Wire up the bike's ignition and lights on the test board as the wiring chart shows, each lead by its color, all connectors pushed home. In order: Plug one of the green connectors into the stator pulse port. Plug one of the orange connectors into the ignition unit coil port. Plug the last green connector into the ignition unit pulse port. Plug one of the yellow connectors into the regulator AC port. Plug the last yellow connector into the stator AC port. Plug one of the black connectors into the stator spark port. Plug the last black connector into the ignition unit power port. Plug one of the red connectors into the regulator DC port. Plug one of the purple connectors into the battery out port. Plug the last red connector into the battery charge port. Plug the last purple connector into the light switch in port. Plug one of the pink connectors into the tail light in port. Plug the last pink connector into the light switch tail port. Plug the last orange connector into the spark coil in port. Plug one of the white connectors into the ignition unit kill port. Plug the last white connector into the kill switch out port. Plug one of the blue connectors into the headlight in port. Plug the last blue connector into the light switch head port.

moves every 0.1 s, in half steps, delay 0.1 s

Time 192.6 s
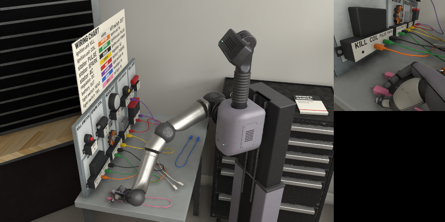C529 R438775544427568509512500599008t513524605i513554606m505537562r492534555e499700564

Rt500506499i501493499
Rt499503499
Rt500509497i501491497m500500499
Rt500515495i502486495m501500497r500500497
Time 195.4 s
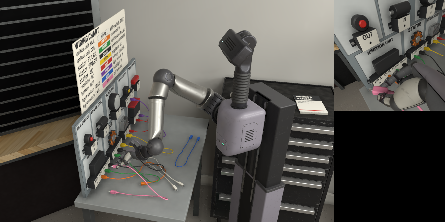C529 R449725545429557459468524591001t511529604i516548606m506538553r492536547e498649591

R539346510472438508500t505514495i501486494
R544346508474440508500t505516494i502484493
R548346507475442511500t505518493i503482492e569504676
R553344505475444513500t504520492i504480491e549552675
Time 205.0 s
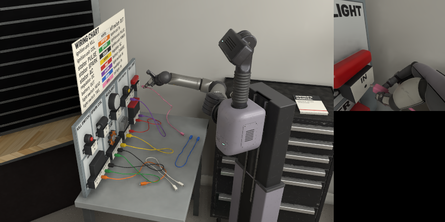C529 R469718720428568513518500598003t515528604i514549606m506538553r492536547e569700671

hold
R498498499
hold
Rt499510498
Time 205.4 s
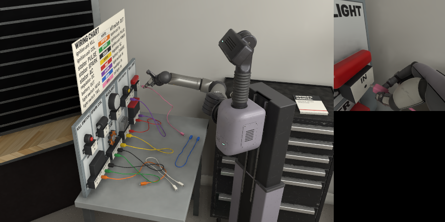C529 R469718720428568513518500598003t515528604i514549606m506538553r492536547e569700671

hold
hold
hold
hold
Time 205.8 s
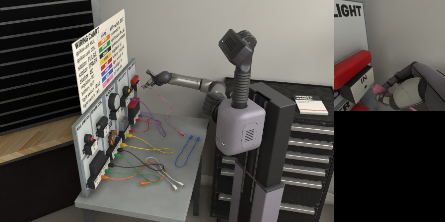C529 R469718720428568513518500598003t514528605i514549605m506538553r492536547e569700671

hold
hold
hold
hold
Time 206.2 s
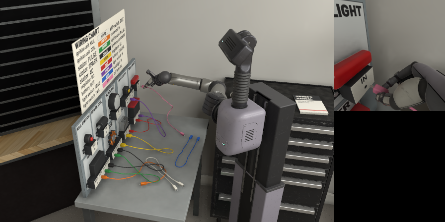C529 R469718720428568513518500598003t514528605i514549605m506538553r492536547e569700671

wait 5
R499498497499500496500
R495498496497502484500
R492500493494504473500
R489500494493504475500
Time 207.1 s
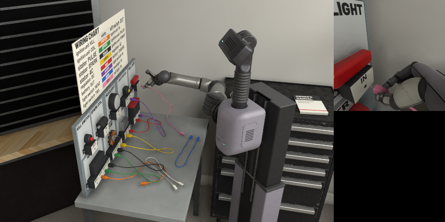C529 R469718720431571513519500598003t514528605i514549605m506538553r492536547e568699672

R489500496
R490500499
R490498499499500497500
R490498499
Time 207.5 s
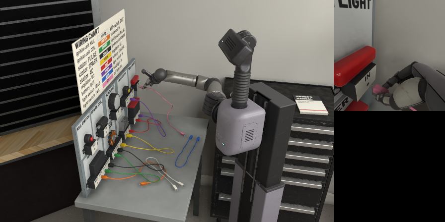C529 R467718720438577512520500598003t514528605i514549605m506538553r492536547e563696673

R490498499
R490498499
R490498499
R492498499
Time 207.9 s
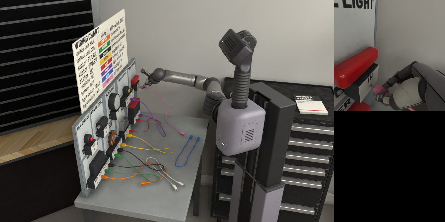C529 R466718720438578512520501598003t514528605i514548605m506538553r492536547e562696673

hold
Rt501512496i501489496
Rt502514495i502487495
Rt502516494i502485494
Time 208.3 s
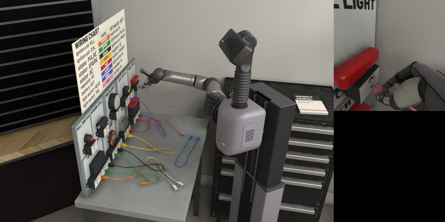C529 R466718720438578512520501598003t513528605i513549605m506538553r492536547e561695673

Rt503518493i503483493
Rt503519492i504481492
Rt503520492i504480491
Rt504528486i506473485
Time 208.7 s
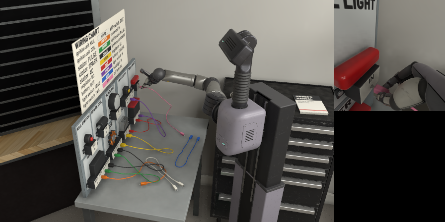C529 R465718720438577512520501598002t513529604i513549605m506538553r492536547e561695673

R496498494500504500500t505535480i508466478
R492500493500506500500t505535479i508465477
R488500492500508500500
R485500493502510501500t505535480
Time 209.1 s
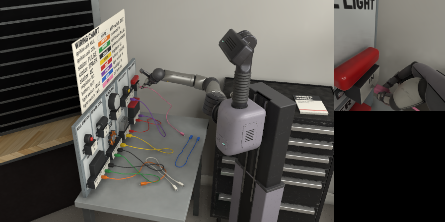C529 R465718720438578513522501597001t513530604i513549605m506538553r492536547e560695673

R481500494502510501500
R481500494500508500500
R483500494500506500500
hold
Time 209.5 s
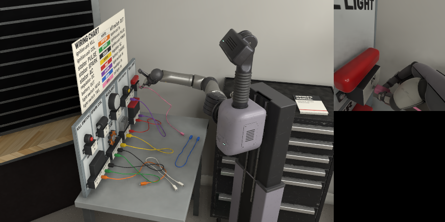C529 R464718720439577517528501596001t512530604i513549605m506538553r492536547e558695673

hold
hold
R483502494500502500500
R481502494500506500500
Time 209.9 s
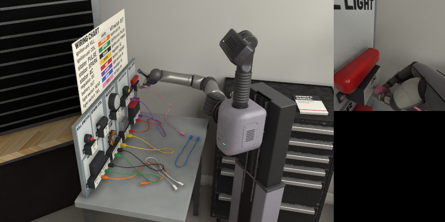C529 R464718720439578518529501596001t512530604i513549605m506538553r492536547e557695673

R477502495500510500500
R475502494502510501500
R475502494
R477502495
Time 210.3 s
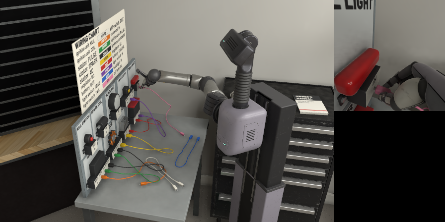C529 R463718720441578521535501594000t511531604i513549605m506538553r492536547e554694673

Rt509534481
hold
hold
R489502494t505518492i504480491
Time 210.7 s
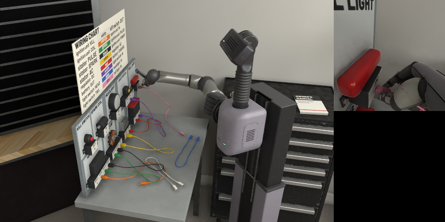C529 R463718720441578522536500593000t511531604i513549606m506538553r492536547e553694673

R493502496t499500500i500499500
R496502499t500498500i500501500
R503500499t500497500i500502500
R514482496t501496500i500502499
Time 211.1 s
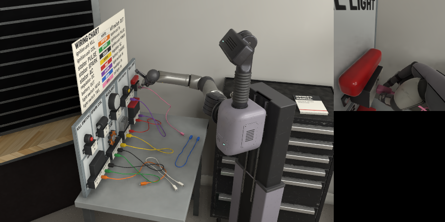C529 R462719720441577522535500594003t510530604i513553606m506538553r492536547e554694673

R530460491499502497500t501491500i500506499m500500502r500499502
R551446485497512495500t502490501i500509499m500499505r500499504
R572446479496528492500i500506500m500499504r500498505
R593468473493548489500i500502500m500499506r500499505
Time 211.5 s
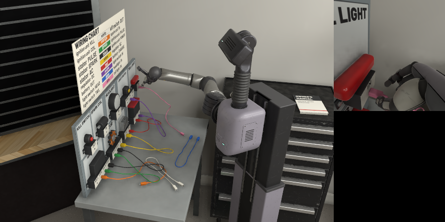C529 R467713719442578523538501593015t512521604i513559605m506537556r492535550e557694673

R607494469492566485500m500500505r500499505
R612522465488578484500m500500504
R608542463488584486500m500500503e502490501
R598556462487588487500e495470503
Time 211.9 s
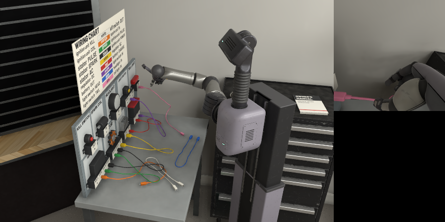C529 R484713715458583536567501575018t512518605i513560605m506537561r492533555e560694673

R588560463489590490500
R579562463490594491500
R575562463490596493500e467406498
R571562462489598494500e461424496
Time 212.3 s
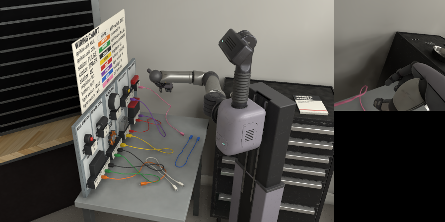C529 R499723710482588545594501535018t512518605i513560605m506537562r492533555e559687674

R569560463490598499500e466450495
R564558464490598499500e468470496
R560558465492600499500e470476495
R555556465494600500500e468476494
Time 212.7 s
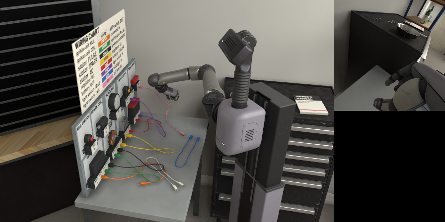C529 R511733705507590543598501482018t512518605i513560605m506537562r492533555e554677673

R551556464496602501500e468476494
R545552466497602501500e472484495
R540550467500602500500e482498498
R533550469501602498500e489514501
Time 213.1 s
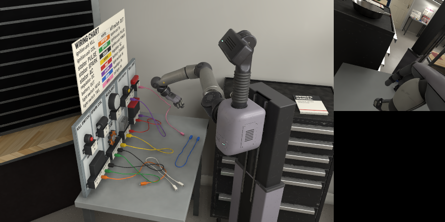C529 R520742700528591531574500433018t512518605i513560605m506537562r492533555e549673672

R526548471501602496500e495522503
R517546472502602494500
R509544473503602490500
R493540475501602484500
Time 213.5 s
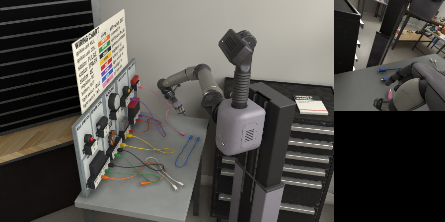C529 R524750695542590512527500404018t512518605i513560605m506537562r492533555e548676672

R480536479499600479500
R468532481495600475500e480556502
R463530484494598473500
R463530484491592476500
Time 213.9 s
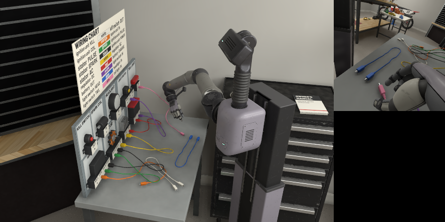C529 R522756691551584484472499404018t512518605i513560605m506537563r492533555e545682673

R469530484488586479500e525572502
R478534483488572484500e542570501
R490538480489558488500e552566500
R499540479492538491500e539552498
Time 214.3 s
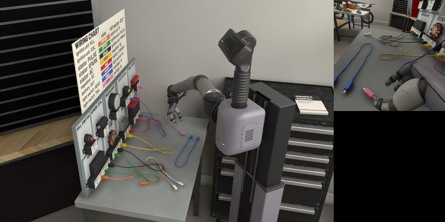C529 R517761688547577457432500426018t512518605i513560605m506537563r492533555e547692673

R502536480e527538496
R502524486498508499500
hold
R502504494
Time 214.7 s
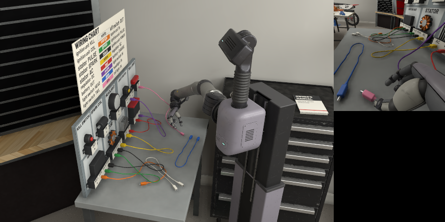C529 R517766685544574449424500435018t512518605i513560605m506537563r492533555e552698673

hold
hold
hold
R508494488
R517494478500502500500e542494501
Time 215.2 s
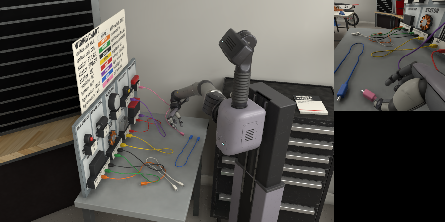C529 R517767685543574449424500435018t512518605i513560605m506537563r492533555e553699673

R526504471e558502496
R527520469500504500500e555520492
R521534475e532528491
R509540484e509532492
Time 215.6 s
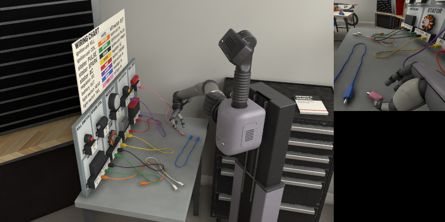C529 R521767681543574448423500436018t512518605i513560605m506537563r492533555e560699672

R502536492
R499526496
hold
R501506498
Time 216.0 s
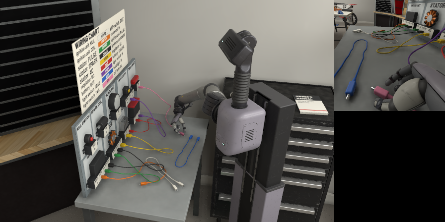C529 R522773680542574448422500437018t512518605i513560605m506537563r492533555e561704672

R499502497502500501500
hold
R499498497
hold
Rt501505500i500496500
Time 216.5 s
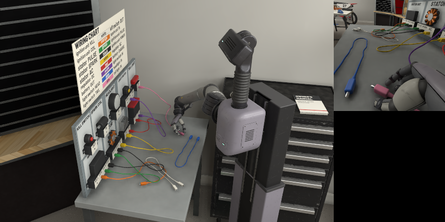C529 R522774680542574448422500437018t512518605i513560605m506537563r492533555e561704671

hold
R499500497t500505500i500495500
Rt500505500i500495500
Ri500495500
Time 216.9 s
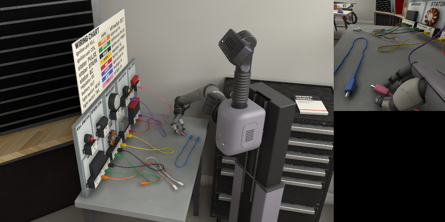C529 R522774680542574448422500437010t513523605i513556605m506537563r492533555e561704671

Rt500504500i500495500
Rt500504500i501495500
Rt500505500i501495500
Rt500501500i500499500
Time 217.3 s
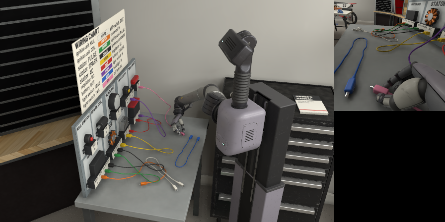C529 R522774680542574448422500437004t513527605i513551606m506537563r492533555e560704671

Rt500507497i501492497m500500499r500500499
Rt501515494i502485494m500500497r500500498
Rt502520492i503481491r500500497
Rt501513495i502488495m500500497
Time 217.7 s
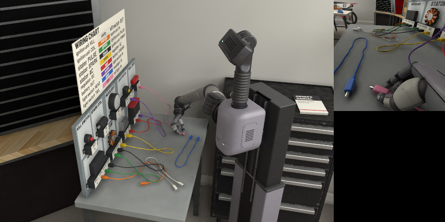C529 R522774680542574448422500437002t513529604i513549605m506537561r492534554e560704671

Rt501507498i499492497m500500497r500500498
Rt503507498r500500498
Rm500500497r500500498
Ri501492498r500500498
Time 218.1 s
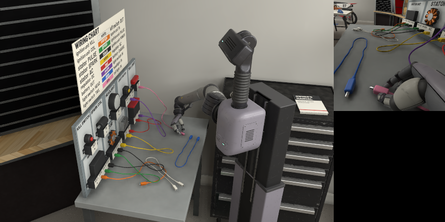C529 R522774680542574448422500437002t513528604i513549605m506537558r492534551e560704671

hold
Rm500500498r500500498
hold
hold
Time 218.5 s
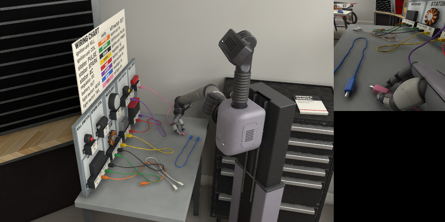C529 R522774680542574448422500437002t514528604i513549606m506537555r492534549e560704671

Rm500500498r500501499
hold
hold
hold
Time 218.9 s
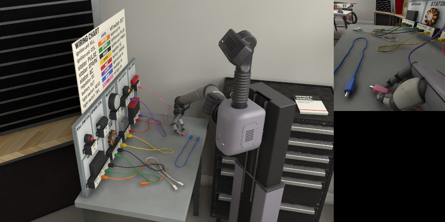C529 R522774680542574448422500437002t514528604i513549606m506537553r492534548e560704671

Ri501492497m500501499r499501499
hold
hold
hold
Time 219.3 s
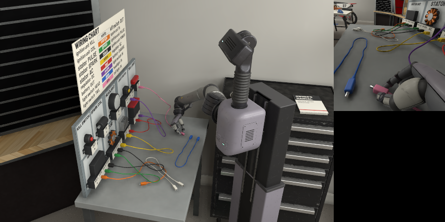C529 R522774680542574448422500437003t514528604i513549605m506538552r491535547e560704671

hold
hold
hold
hold
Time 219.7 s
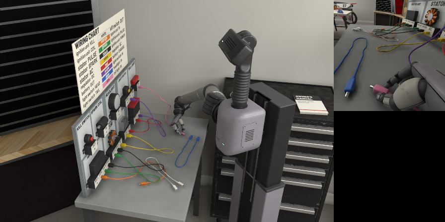C529 R522774680542574448422500437003t514528604i513549605m506538552r491535547e560704671

R501476498
R503454497502498501500
R508432494505484504500
R516422490508464507500t500509498i501491497r500501500
R520422490512440514500t500511497i502489496
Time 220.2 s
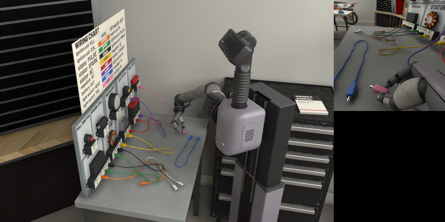C529 R523769680543575450424500435003t514528604i513549605m506538552r491535547e563700672

R521428488513420517500t500513496i502487495
R516436490512408521500t502515495i503485494
R507442492508402520500t502517494i503484493
R492448498505400516500t502519493i503482492e464464507
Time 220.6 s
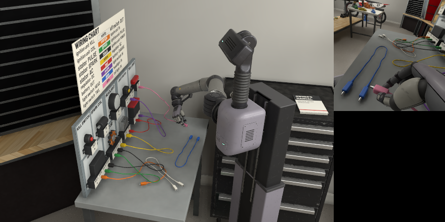C529 R526758679550582473453500412002t513529604i513549605m506538552r491536547e565691673

R477450499503400511500t502518493e442456504
R466454502500398506500e425450503
R460456502499398502500t504512496i495488495e423446498
R455458504500398500500t507506498i492493497e422448494
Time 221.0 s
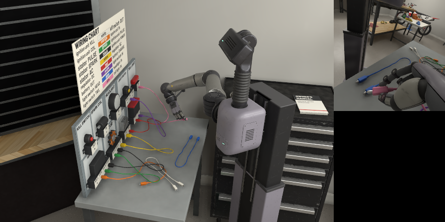C529 R524750681550587503506500400000t509531603i522546605m506538552r491536547e559684674

R453458504500398500500t509505499i494493497e430450490
R450460505501398498500t508507498i499492497e435454487
R449460507501398496500i501494498e444452484
R447460508503400497500t500509497e453452483
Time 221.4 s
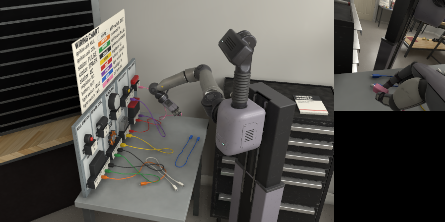C529 R516743683540587529559500419003t516527605i513549605m506538552r491536547e548676672

R447458508503400497500e462450481
R445458508505400497500e471448480
R444456509505400497500e483452482
R444456509507400498500e499456485
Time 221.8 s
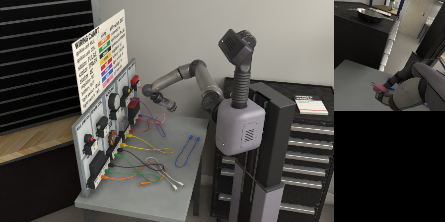C529 R507737685519586548592500462003t516528604i513550605m506538552r491536547e541668669

R444456511507400498500t499508498i501492497e513458487
R444454511508400501500
R441452513510400503500
R436452511509400505500
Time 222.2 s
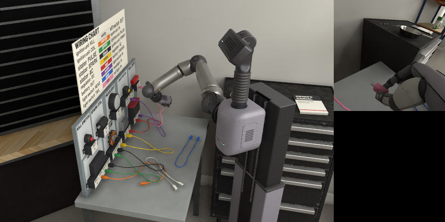C529 R497730687491584554599500516003t516528604i513549605m506538552r491536547e542661667

R431452511511402506500
R425452510512402508500t499510497i501490497
R419456510513406511500t499512496i502488496
R419464510510410514500t500514495i503486495
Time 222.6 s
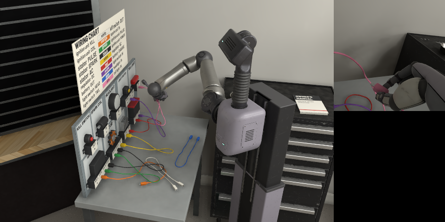C529 R486723689462581545576500565003t515528604i513549605m506538552r491536547e549655666

R419474512508418513500t501516494i503485494e537488495
R424484513505436510500t501518493i503483492e517498499
R428492515504454508500i502482492e496508505
R439500512t502518493e480516508
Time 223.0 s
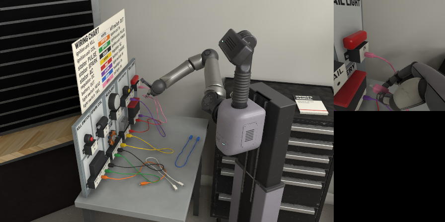C529 R472718690440576526539500592002t514529604i515549605m506538552r491536547e555653665

R451502509
R469502505499496502500t503515494i502485494
Rt502510497i501491497
Rt502508498i501493498
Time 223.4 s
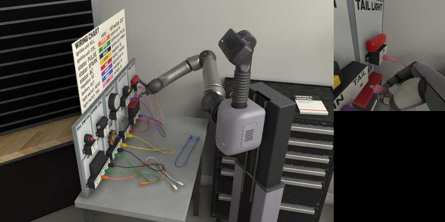C529 R463718692436574520529500596002t513529604i513549605m506538552r491536547e552655666

hold
hold
hold
hold
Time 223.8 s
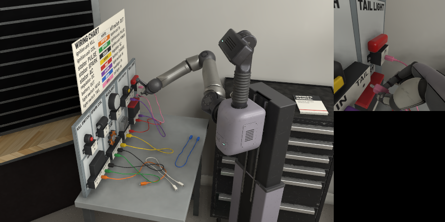C529 R463718692436574519529500596003t514528604i513549605m506538552r491536547e552655666

hold
hold
hold
hold
